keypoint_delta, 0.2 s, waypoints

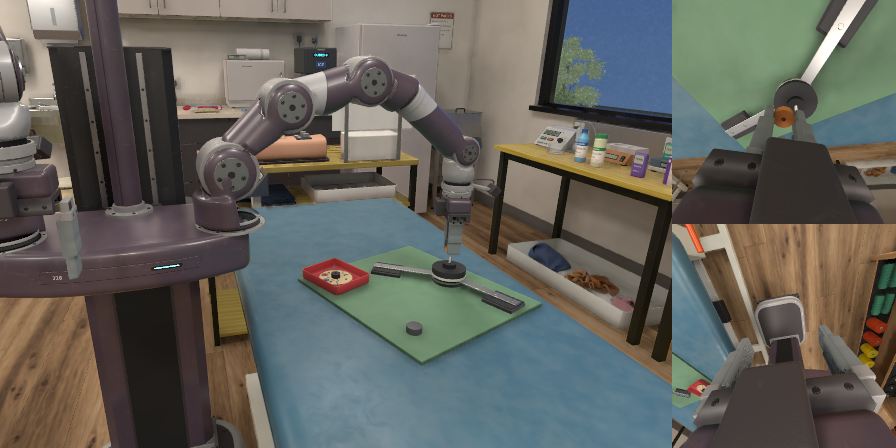R -366 242 516, 0 100 0, -95 0 -30, 94. L 274 410 1031, 0 100 -1, 3 1 100, 29. Base. Camera 518, 0 33 94, 100 -1 0

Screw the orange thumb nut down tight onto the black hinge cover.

R500500500 L503507520495500497508501509 B500500500
